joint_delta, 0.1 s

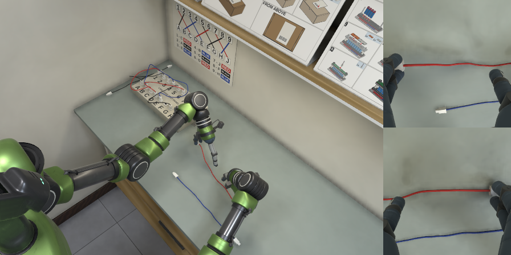R joints -15 33 77 40 -82 126, 663 26 36, 4 14 -99, -28 -95 -14, 123, tips 0 -71 146, 12 69 146, -12 69 147. L joints 8 49 53 46 -112 84, 713 226 63, -1 -8 -100, -20 -98 9, 123, tips 0 71 146, 12 -70 147, -12 -69 146. Torso joints 519. Base. Camera 102 -383 1218, 43 49 -76, 75 -66 0

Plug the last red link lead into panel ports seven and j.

R500495494501508493499t500501500i500499500m500499500 L500500500500500500499i500500500m500501500 B500500500
